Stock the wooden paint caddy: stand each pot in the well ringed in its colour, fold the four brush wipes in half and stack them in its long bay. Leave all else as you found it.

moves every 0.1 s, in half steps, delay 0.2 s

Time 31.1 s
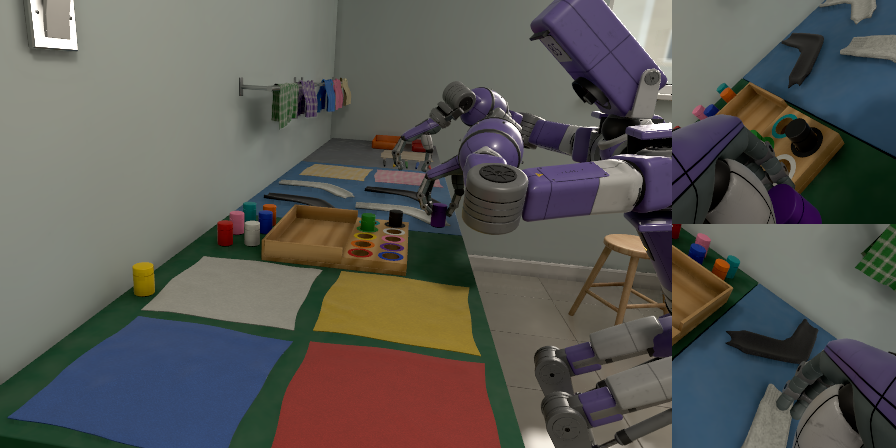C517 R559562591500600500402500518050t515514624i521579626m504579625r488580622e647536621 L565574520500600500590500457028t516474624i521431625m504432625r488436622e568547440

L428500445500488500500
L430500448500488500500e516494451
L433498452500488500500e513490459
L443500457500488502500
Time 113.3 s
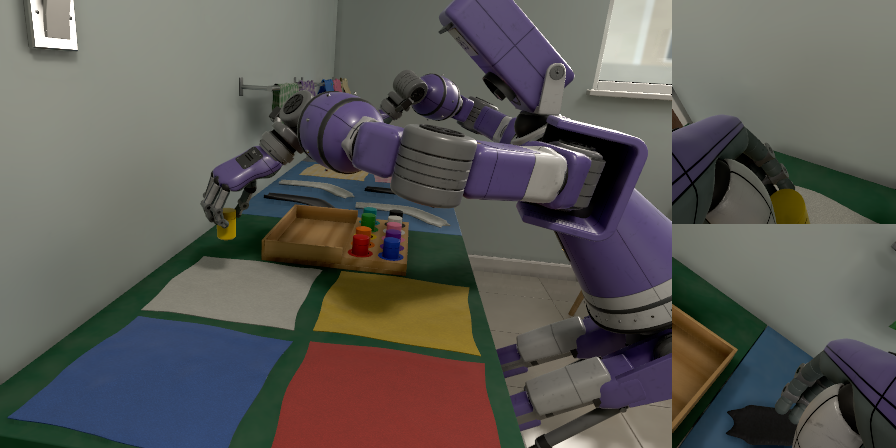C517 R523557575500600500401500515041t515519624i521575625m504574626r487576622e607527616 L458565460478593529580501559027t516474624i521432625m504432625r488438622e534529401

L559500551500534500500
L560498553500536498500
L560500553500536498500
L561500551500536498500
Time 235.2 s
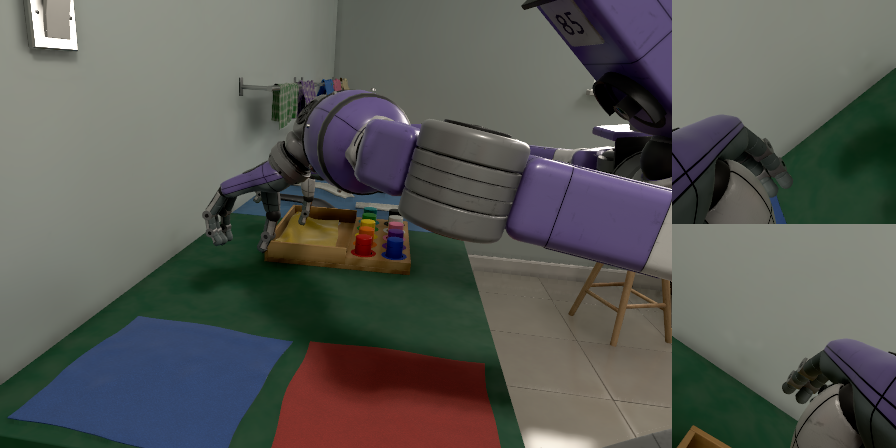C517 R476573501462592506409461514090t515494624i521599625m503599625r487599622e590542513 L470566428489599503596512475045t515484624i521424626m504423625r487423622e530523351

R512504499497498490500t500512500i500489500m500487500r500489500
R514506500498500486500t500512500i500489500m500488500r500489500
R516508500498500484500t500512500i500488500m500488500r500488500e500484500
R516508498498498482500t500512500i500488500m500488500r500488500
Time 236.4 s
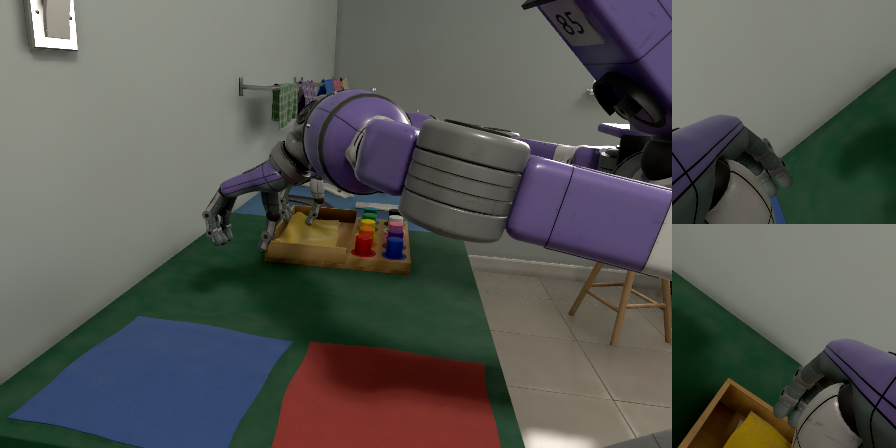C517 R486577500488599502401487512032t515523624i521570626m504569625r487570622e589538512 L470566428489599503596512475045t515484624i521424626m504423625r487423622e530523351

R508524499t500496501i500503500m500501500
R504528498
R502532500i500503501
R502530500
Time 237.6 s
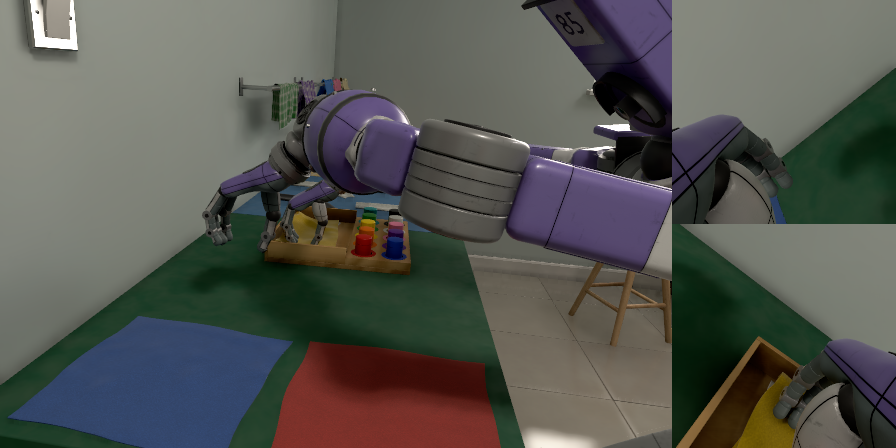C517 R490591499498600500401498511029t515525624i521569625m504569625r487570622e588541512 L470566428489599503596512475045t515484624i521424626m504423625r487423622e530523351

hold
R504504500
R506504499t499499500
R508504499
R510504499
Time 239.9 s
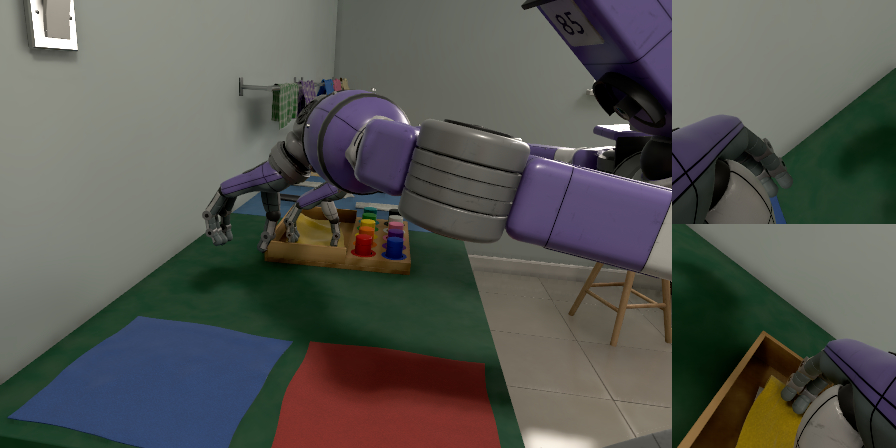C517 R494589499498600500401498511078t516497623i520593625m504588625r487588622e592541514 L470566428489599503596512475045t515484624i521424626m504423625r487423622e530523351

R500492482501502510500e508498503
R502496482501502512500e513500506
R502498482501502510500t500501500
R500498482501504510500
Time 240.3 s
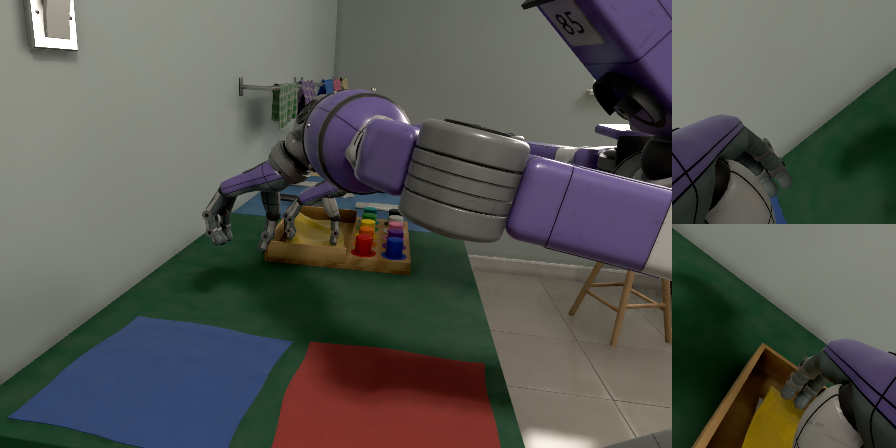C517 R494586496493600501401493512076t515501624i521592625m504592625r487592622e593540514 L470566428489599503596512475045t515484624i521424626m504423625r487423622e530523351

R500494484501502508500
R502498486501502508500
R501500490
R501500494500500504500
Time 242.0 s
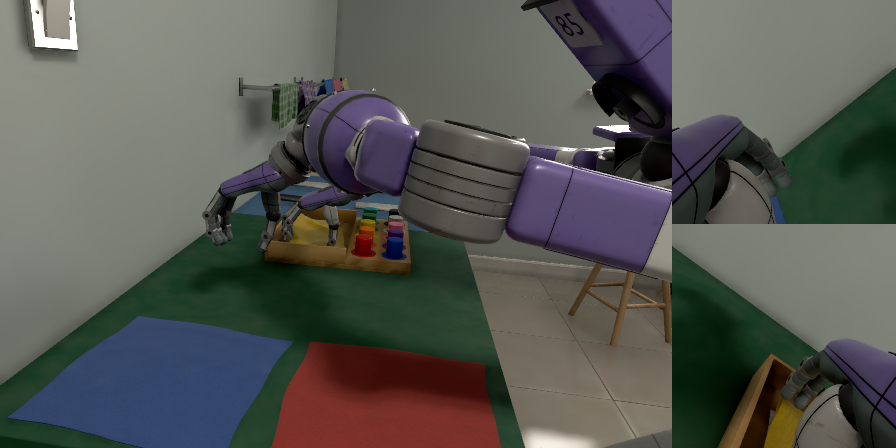C517 R492589492483599502402483514075t515502624i521592625m504592625r487592622e595542515 L470566428489599503596512475045t515484624i521424626m504423625r487423622e530523351

R500506500
hold
hold
R500502498t501500500
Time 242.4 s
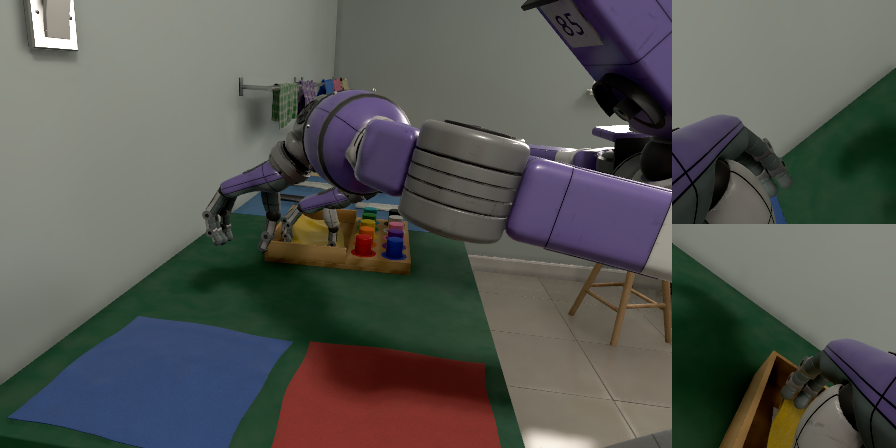C517 R492590492483599502402483514075t515502624i521592625m504592625r487592622e595542515 L470566428489599503596512475045t515484624i521424626m504423625r487423622e530523351

R500502496
R503502494
R505500494
R504500496
R506500499
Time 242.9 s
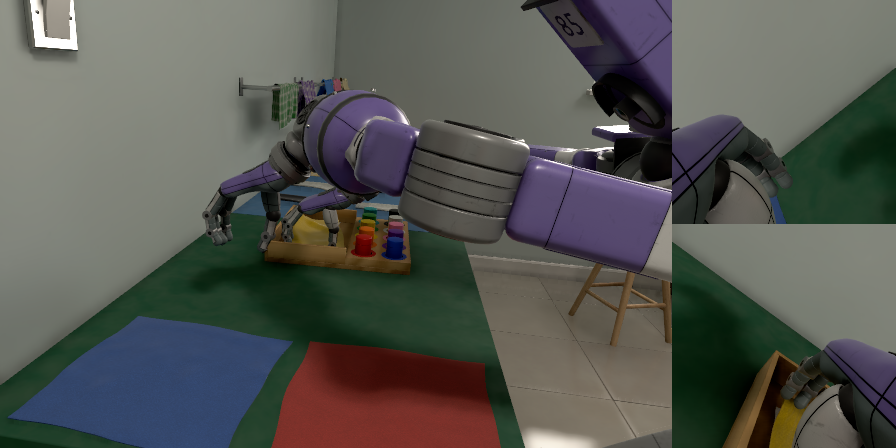C517 R492590492484599503402483514075t515502624i521592625m504592625r487592622e594542515 L470566428489599503596512475045t515484624i521424626m504423625r487423622e530523351

R506500499
R506500499
R504500498
R504500498
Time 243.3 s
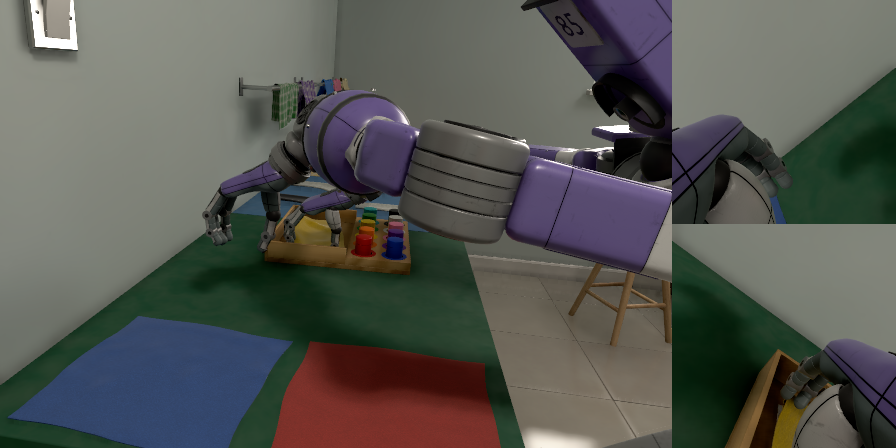C517 R494590491483599503403483514075t515502624i521592625m504592625r487592622e595542515 L470566428489599503596512475045t515484624i521424626m504423625r487423622e530523351

hold
R502500500
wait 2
R500496500
R500490500
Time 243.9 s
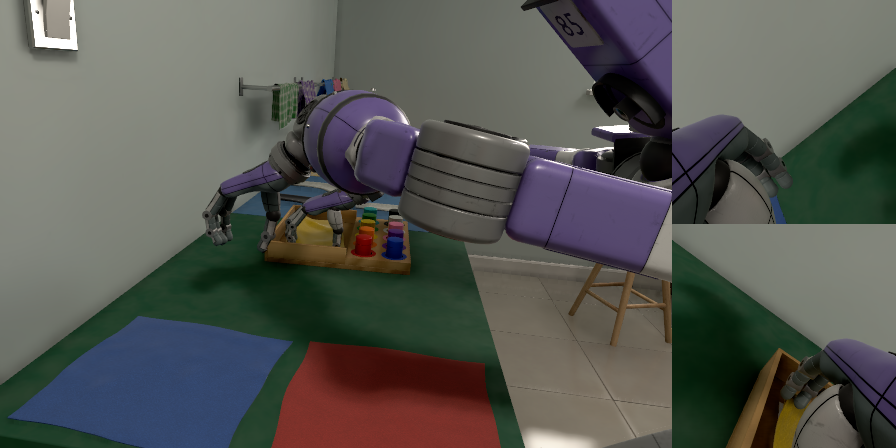C517 R494590491483599503402483514075t515502624i521592625m504592625r487592622e596542515 L470566428489599503596512475045t515484624i521424626m504423625r487423622e530523351

R498484502
R496486502
R492490503
R487494507
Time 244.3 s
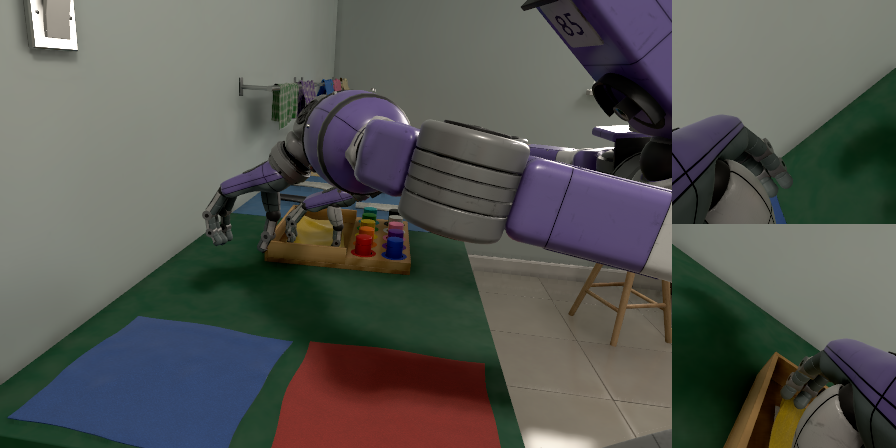C517 R494588491483599503403483514075t515502624i521592625m504592625r487592622e596542515 L470566428489599503596512475045t515484624i521424626m504423625r487423622e530523351

R485498508
R487504507
R492508503
R496510504
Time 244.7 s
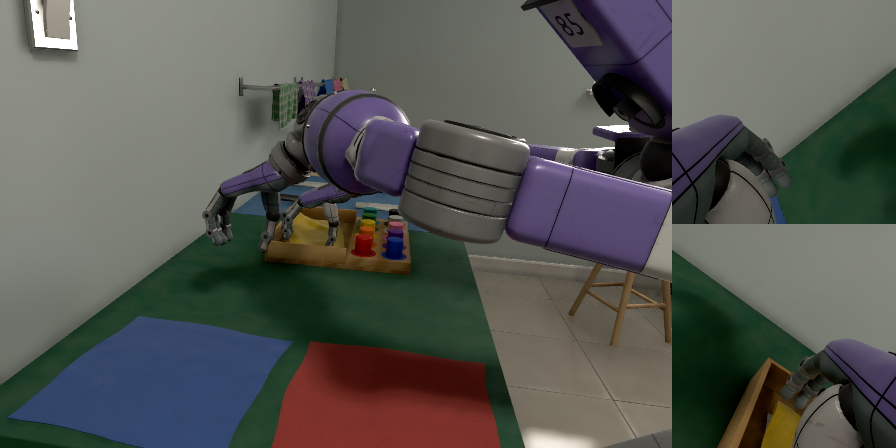C517 R492587492483599503402483514075t515502624i521592625m504592625r487592622e595542515 L470566428489599503596512475045t515484624i521424626m504423625r487423622e530523351

R498510502
R498512500
R500510500
R500508500
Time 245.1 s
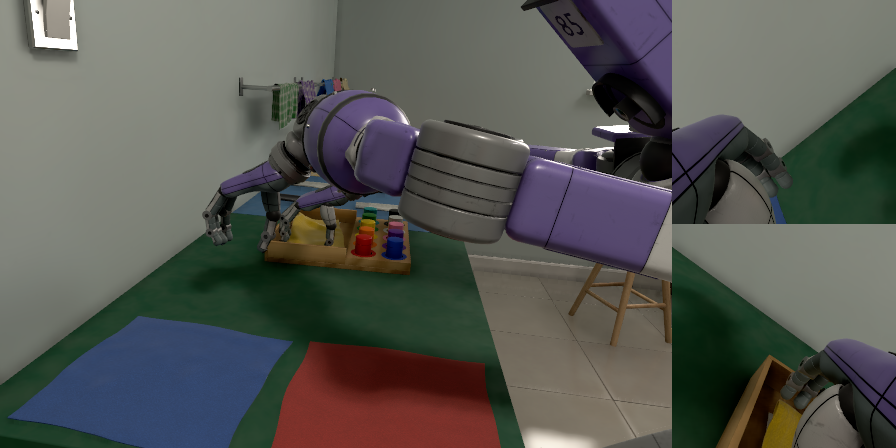C517 R491589493483599503402483514075t515502624i521592625m504592625r487592622e594542514 L470566428489599503596512475045t515484624i521424626m504423625r487423622e530523351

hold
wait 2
R502504500
R506504501
R506504501
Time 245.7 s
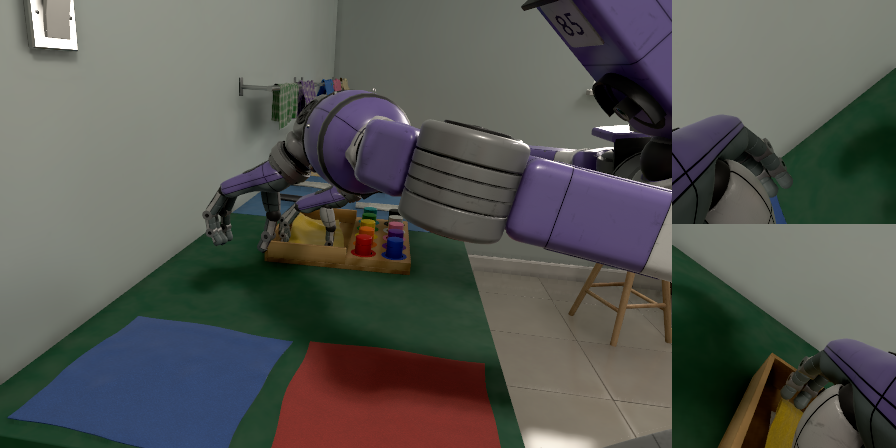C517 R491590493484599502402483514075t515502624i521592625m504592625r487592622e593543514 L470566428489599503596512475045t515484624i521424626m504423625r487423622e530523351

R506504501
R508504499t500499500
R508504499
R508504499t499498500
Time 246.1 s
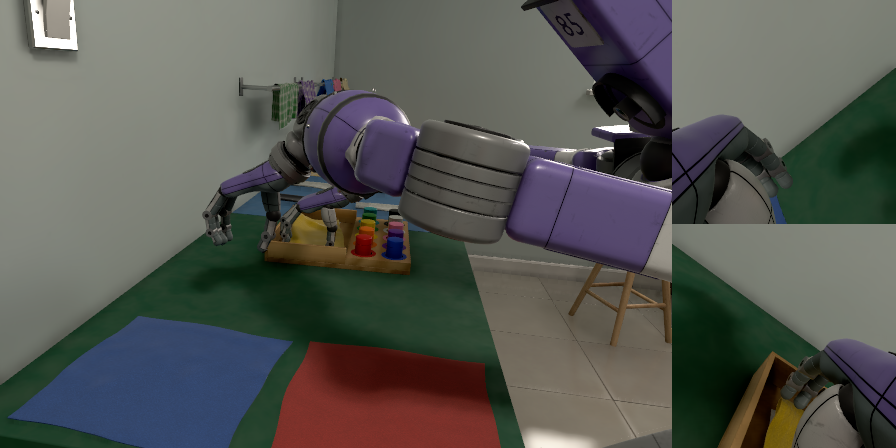C517 R492590493483599502402483514074t515503624i521592625m504592625r487592622e594543514 L470566428489599503596512475045t515484624i521424626m504423625r487423622e530523351

R506504499
R506504501t500497500
R506504501
Rt501496500
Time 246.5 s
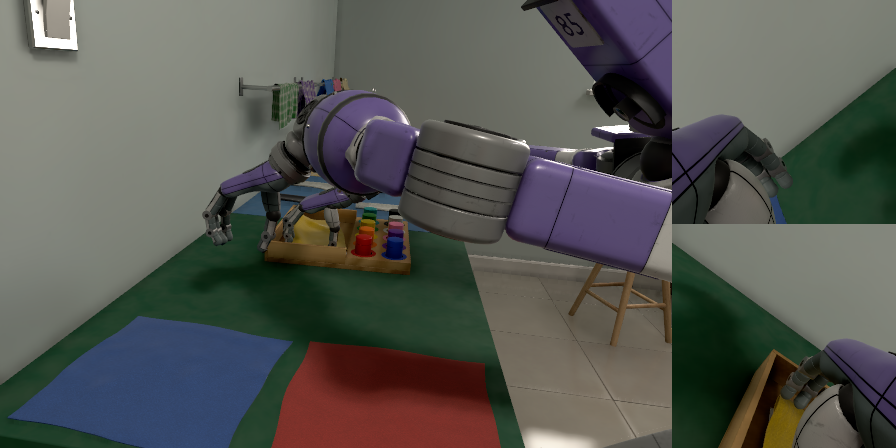C517 R493590492483599502402483514074t514503624i521592625m504592625r487592622e595543515 L470566428489599503596512475045t515484624i521424626m504423625r487423622e530523351

hold
hold
hold
R498504502500500502500
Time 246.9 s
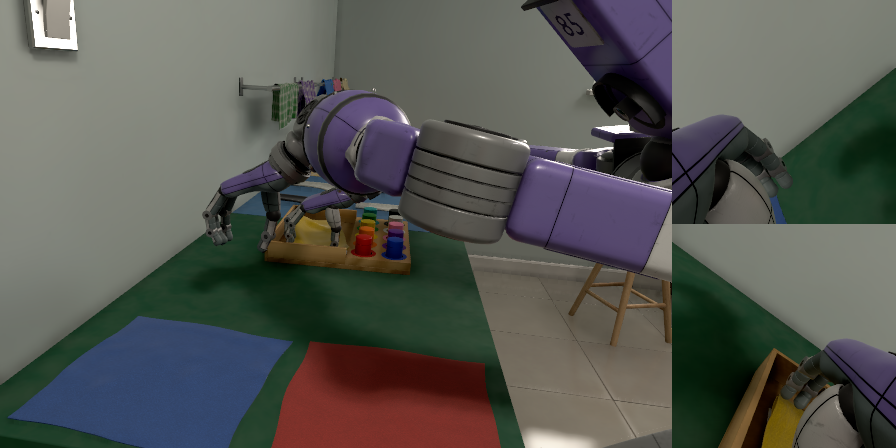C517 R494590492484599502402483514075t514502624i521592625m504592625r487592622e596543515 L470566428489599503596512475045t515484624i521424626m504423625r487423622e530523351

R496502502502500504500
R494502501501500506500
R492502501501500508500
R490502503501500508500t501501500
R490502503501500508500t501503501
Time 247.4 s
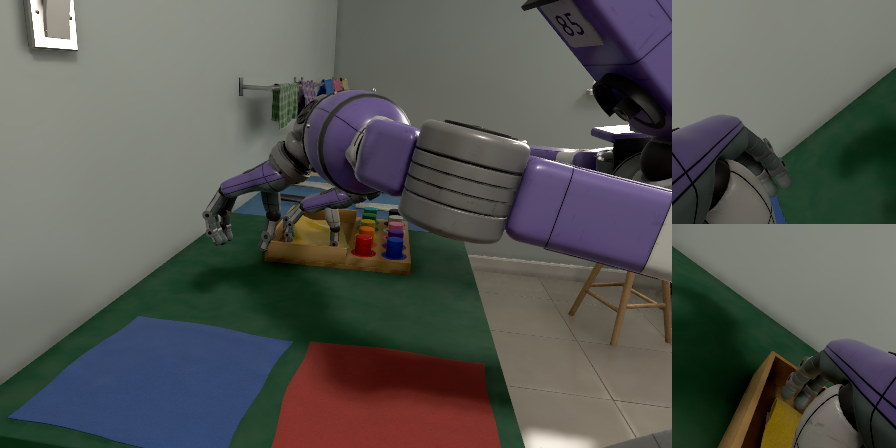C517 R493589493481598503403481514079t514498624i521592625m504592625r487592622e596543515 L470566428489599503596512475045t515484624i521424626m504423625r487423622e530523351

R490502503501500508500t501504501
R490502503501500508500t502505501
R490502503501500508500
R490502503501500508500t501505500
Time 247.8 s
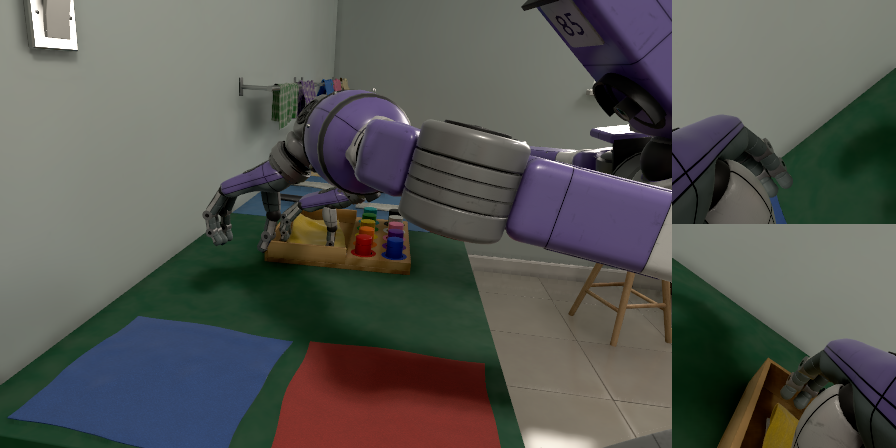C517 R491589493476597503404476514078t515499624i521592625m504592625r487592622e596543515 L470566428489599503596512475045t515484624i521424626m504423625r487423622e530523351

R490504503501500508500
R490502503501500508500e502496500
R490502501501500508500e502496500
R492502501e502500500
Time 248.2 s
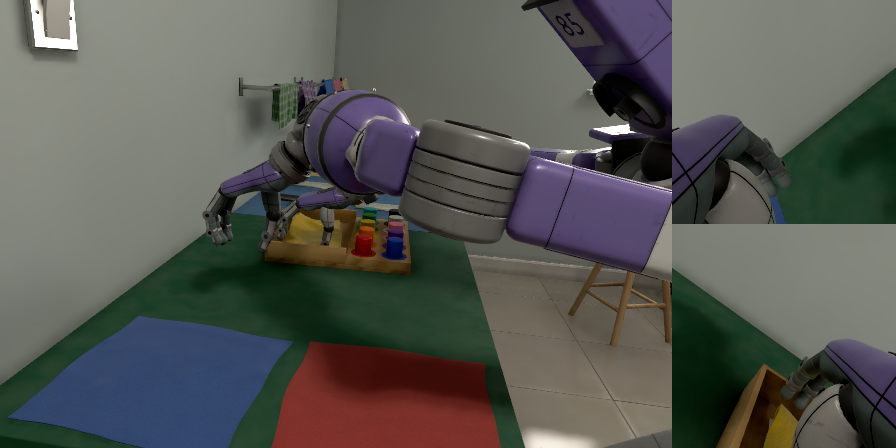C517 R488588493472596504405471514074t515503624i521592625m504592625r487592622e596544515 L470566428489599503596512475045t515484624i521424626m504423625r487423622e530523351

R496504500502500504500
R498504502
hold
hold
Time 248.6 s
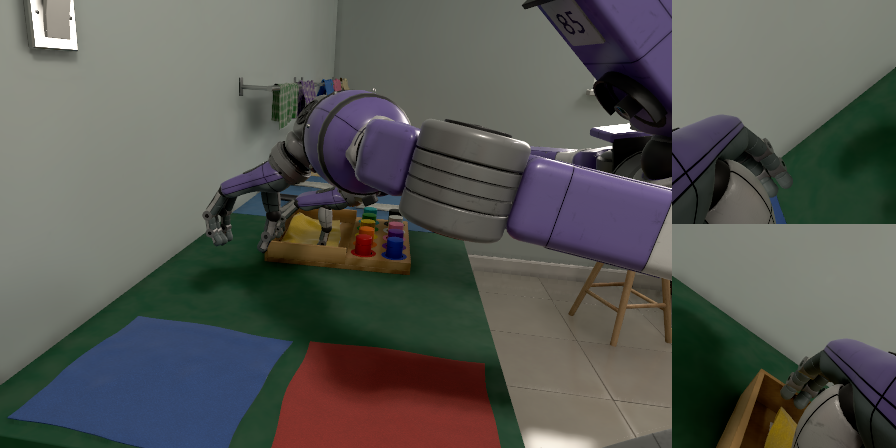C517 R487588493469595505406468513074t515503624i521592625m504592625r487592622e595544515 L470566428489599503596512475045t515484624i521424626m504423625r487423622e530523351

R500496500t500500501
R500488500
R498478502t500499500
R498472502
R489472505t500499499
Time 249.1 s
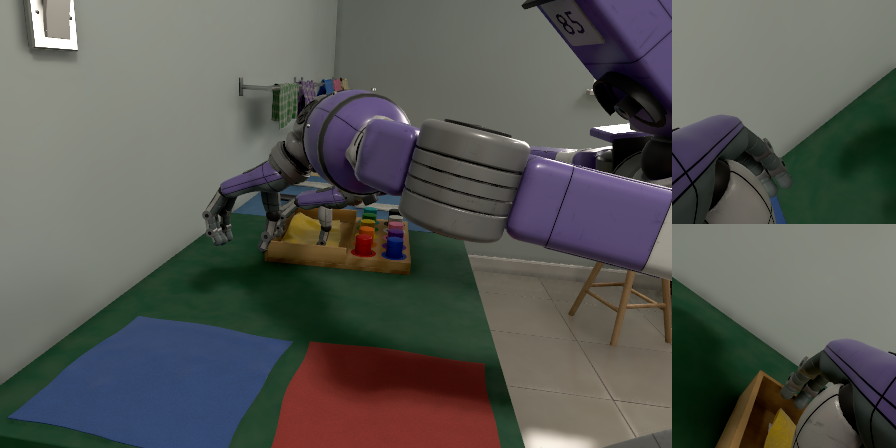C517 R487587493469595505406468513074t515503625i521592625m504592625r487592622e596543515 L470566428489599503596512475045t515484624i521424626m504423625r487423622e530523351

R481478510
R468486514
R462492518
R460494519
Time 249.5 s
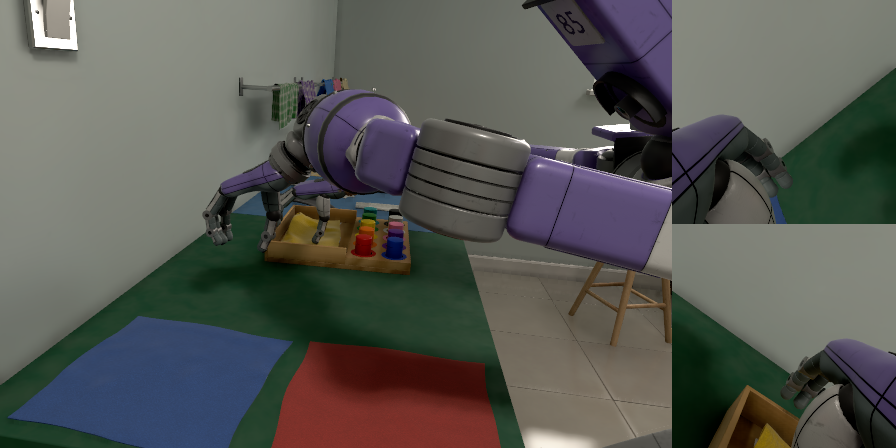C517 R485582494468595505406468513075t515502624i521592625m504592625r487592622e594542515 L470566428489599503596512475045t515484624i521424626m504423625r487423622e530523351

R461494520
R466494518
R468494514
R472496513
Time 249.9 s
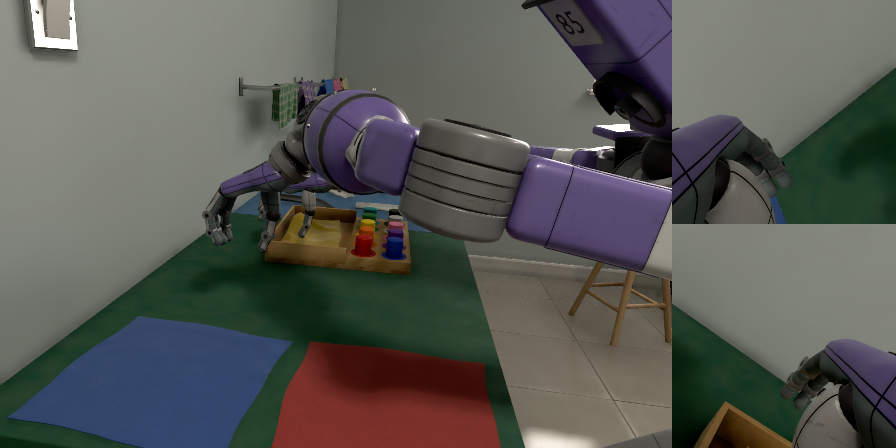C517 R477580498468595505406468513075t515502624i521592625m504592625r487592622e588542512 L470566428489599503596512475045t515484624i521424626m504423625r487423622e530523351

R475496511
R481498510
R485498506
R491500505
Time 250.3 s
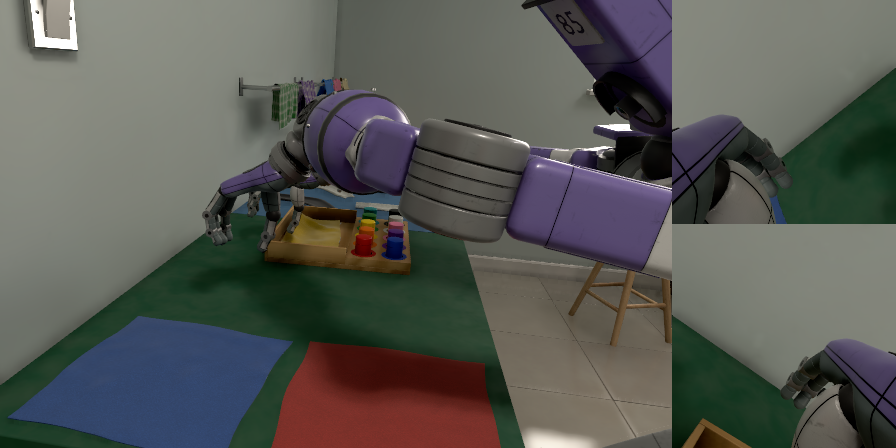C517 R471580501468595505406468513075t515502624i521592625m504592625r487592622e583542509 L470566428489599503596512475045t515484624i521424626m504423625r487423622e530523351

hold
hold
hold
R496506500e494496497
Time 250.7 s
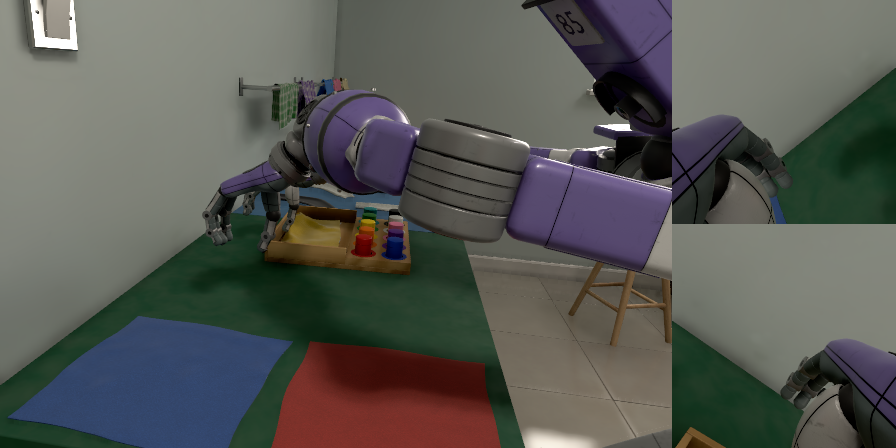C517 R469579502468595505406468513075t515502624i521592625m504592625r487592622e581542508 L470566428489599503596512475045t515484624i521424626m504423625r487423622e530523351

R492512501e493498495
R490516501e491500495
R490520501e491508493
R490520499e491508493
R492518499
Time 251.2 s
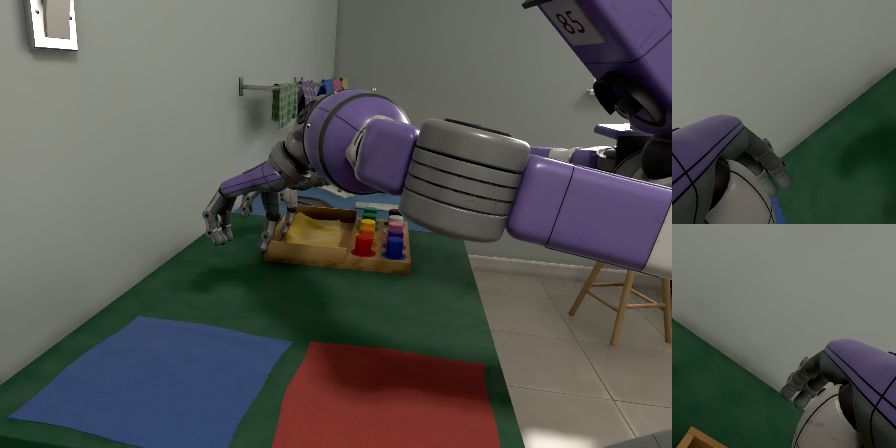C517 R468581502468595505406468513075t515502624i521592625m504592625r487592622e580542507 L470566428489599503596512475045t515484624i521424626m504423625r487423622e530523351

R496520500
R496516500
R498514500
R500512502
